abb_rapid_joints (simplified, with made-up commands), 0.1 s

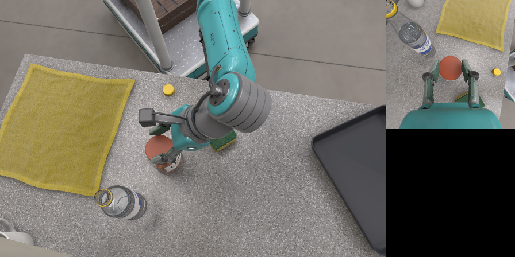R joints 29 67 45 -46 -108 76, 922 -531 1061, -36 -58 -73, -85 52 1, 49. Camera 1139 -523 1664, -31 11 -94, 59 80 -11
MoveAbsJ [29.3,66.9,45.2,-45.5,-107.5,75.6], v10, fine, tool0;
g_MoveTo 48.6;

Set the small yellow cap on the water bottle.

MoveAbsJ [28.6,65.8,49.5,-46.6,-108.7,72.9], v200, fine, tool0;
g_MoveTo 83.5;
